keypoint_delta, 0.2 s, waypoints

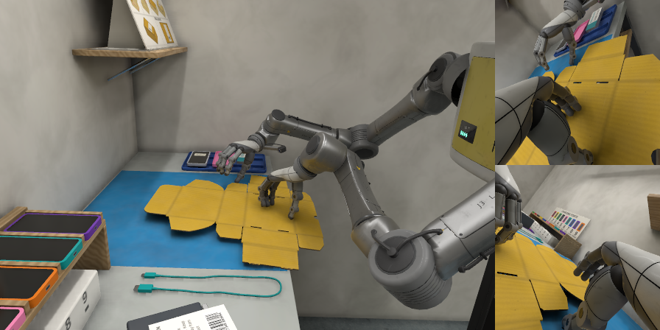R -35 423 1058, -38 79 -48, -49 -62 -62, 66, tips 12 10 134, 25 92 135, 6 93 135, -11 93 131. L 108 448 891, -10 99 0, 68 7 -73, 66, tips 12 -9 134, 25 -92 135, 6 -92 135, -11 -93 131. Base. Camera 1316, 1 34 94, 100 -3 0

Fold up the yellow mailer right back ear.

R499501499503503502498498497t500500500i501500500m500500500r500500500 L517507500471503497468487504t500499500i500500500m500499500r500500500 B500500500
